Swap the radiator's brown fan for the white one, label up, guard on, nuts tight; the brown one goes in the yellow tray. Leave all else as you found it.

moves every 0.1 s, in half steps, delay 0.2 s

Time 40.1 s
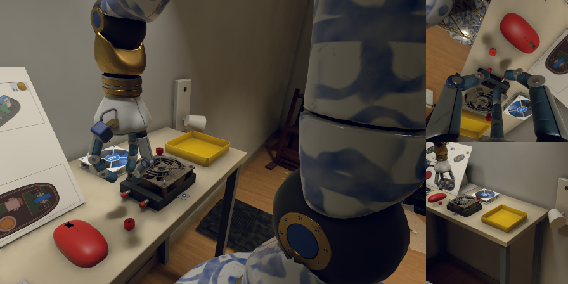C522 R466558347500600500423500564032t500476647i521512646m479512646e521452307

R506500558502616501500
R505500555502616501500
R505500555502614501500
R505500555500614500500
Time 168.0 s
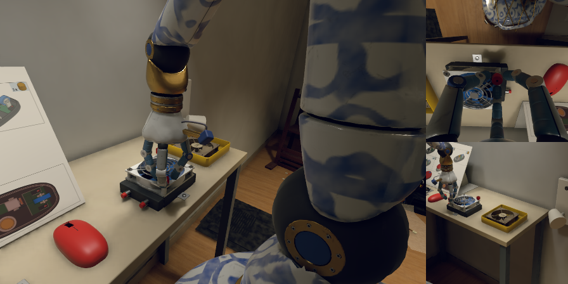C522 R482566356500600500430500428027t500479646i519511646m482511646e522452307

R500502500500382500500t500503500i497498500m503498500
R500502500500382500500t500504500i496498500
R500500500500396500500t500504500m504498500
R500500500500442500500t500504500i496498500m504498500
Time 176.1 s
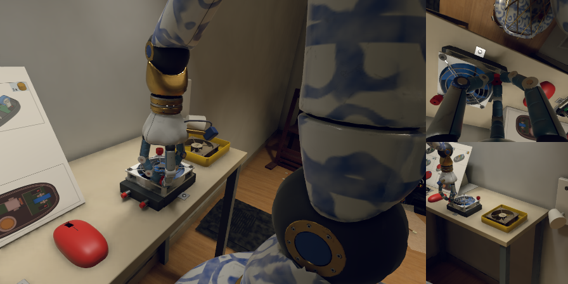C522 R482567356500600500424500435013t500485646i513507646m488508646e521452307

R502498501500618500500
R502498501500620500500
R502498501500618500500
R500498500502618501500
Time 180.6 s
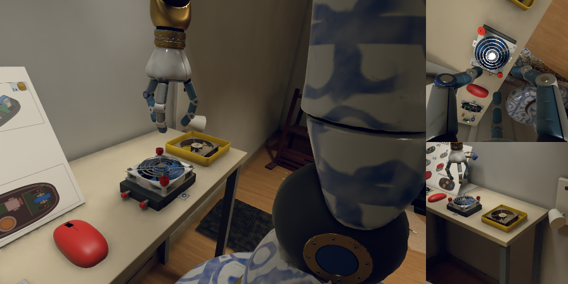C522 R480539370500600500583500444060t500462647i533518646m467519646e522452305

R499502502
hold
hold
hold
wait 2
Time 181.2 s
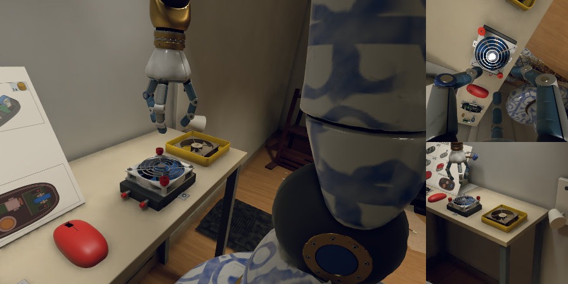C522 R480539370500600500583500444060t500462647i533518646m467519646e522452305

hold
hold
hold
hold
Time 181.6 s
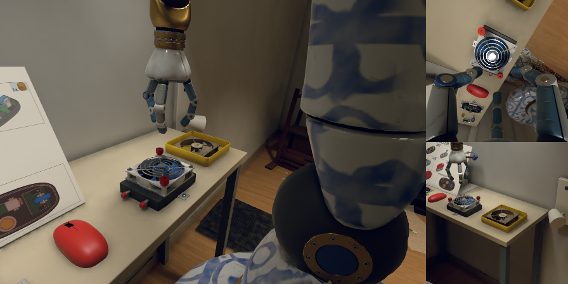C522 R480539370500600500583500444060t500462647i533518646m467519646e522452305

hold
hold
hold
hold
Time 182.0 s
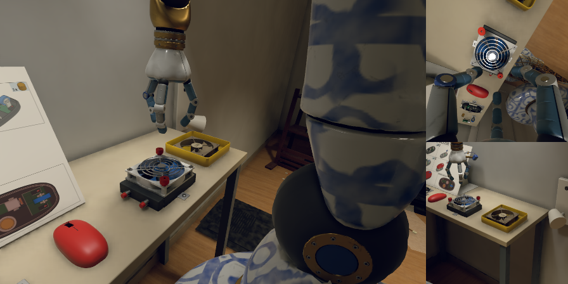C522 R480539370500600500583500444060t500462647i533518646m467519646e522452305

done
